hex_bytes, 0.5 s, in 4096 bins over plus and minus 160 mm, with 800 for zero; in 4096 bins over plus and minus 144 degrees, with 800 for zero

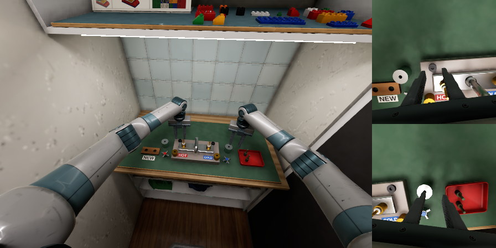R 306 715 550, 0 100 0, 93 0 -36, 42. L -38 718 610, 0 100 -1, 100 0 -3, 42. Base. Camera 820, 0 70 71, 100 0 0

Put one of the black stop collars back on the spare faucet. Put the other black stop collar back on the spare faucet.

8043358CC7FF801772AB480D7EF851800803812AB4800800800
